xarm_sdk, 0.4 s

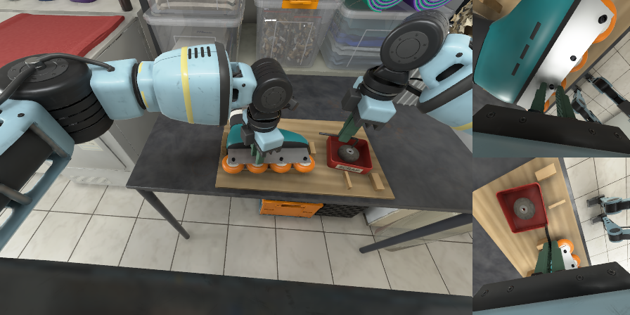R 539 -238 874, -2 3 -100, -99 16 3, 4. L 509 -31 809, 0 0 -100, -90 -43 0, 20. Base. Camera 214 5 1209, 58 4 -81, 7 -100 0
right.set_servo_cartesian([539.1, -237.6, 874.1, 178.3, 1.7, -99.5])
right.set_gripper_position(31)
left.set_servo_cartesian([509.3, -30.7, 809.4, 179.7, 0.0, -64.4])
left.set_gripper_position(152)
base.move(0.0, 0.0, 0.0)

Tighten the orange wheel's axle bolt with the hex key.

right.set_servo_cartesian([539.0, -237.6, 874.2, 178.3, 1.7, -99.5])
right.set_gripper_position(0)
left.set_servo_cartesian([502.9, 5.0, 835.4, 179.7, -0.1, -40.4])
base.move(-0.1, -0.2, 0.0)
